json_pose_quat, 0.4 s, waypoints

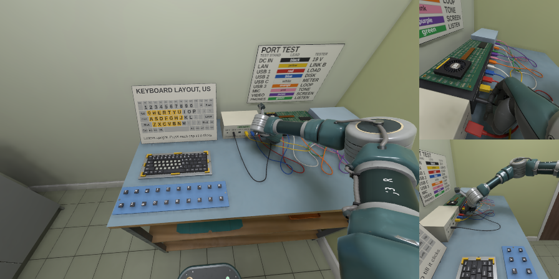R 663 -367 34, 47 -5 -88, -12 -99 -1, 0, tips 16 39 106, 19 55 108, 7 43 73, -10 40 65, -21 39 59. Base. Head -4 45. Camera 131 -10 569, 70 -5 -71, -7 -100 0
{"arm": {"position": [0.663, -0.367, 0.034], "rotation": [0.011, 0.968, -0.059, 0.242], "gripper": 0.000, "thumb": [0.016, 0.039, 0.106], "index": [0.019, 0.055, 0.108], "middle": [0.007, 0.043, 0.073], "ring": [-0.010, 0.040, 0.065], "little": [-0.021, 0.039, 0.059]}, "base": [0.000, 0.000, 0.000], "head": [-0.070, 0.786]}

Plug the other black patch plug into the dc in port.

{"arm": {"position": [0.667, -0.366, 0.035], "rotation": [0.009, 0.968, -0.057, 0.244], "thumb": [0.018, 0.039, 0.107], "index": [0.019, 0.054, 0.108], "ring": [-0.010, 0.040, 0.064], "little": [-0.021, 0.040, 0.059]}}
